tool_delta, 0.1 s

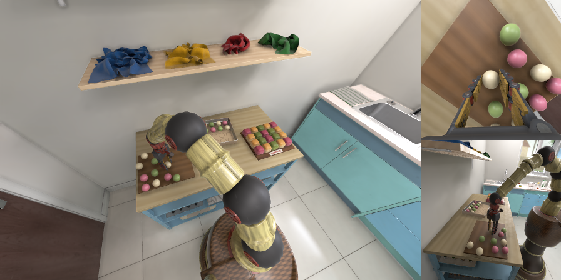R -285 830 474, 0 100 -1, -42 0 -91, 42. Base. Camera 1742, 0 77 64, 100 -1 0

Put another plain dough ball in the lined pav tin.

R508488472500500500499
